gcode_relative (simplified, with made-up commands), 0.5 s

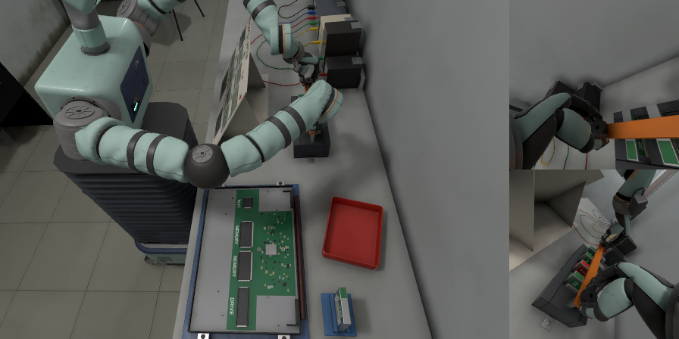R 618 -66 114, 0 0 -100, 16 99 0, 21, tips 13 22 104, 20 55 105, 6 55 104. L 616 130 117, 1 0 -100, -81 -59 0, 21, tips 12 -21 104, 20 -54 105, 5 -55 105. Base. Camera 532 -665 743, -10 58 -81, 99 4 -9

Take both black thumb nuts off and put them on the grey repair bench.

T1 G91 G1 X0.9 Y0.8 Z3.1 A-0.1 B-0.3 C26.7 S4.8
T1 M100 (index) 0.0 -1.0 -0.5
T2 G91 G1 X0.9 Y0.8 Z3.8 A0.0 B0.0 C0.0 S5.8
M100 (base) 0.0 -0.1 -0.1
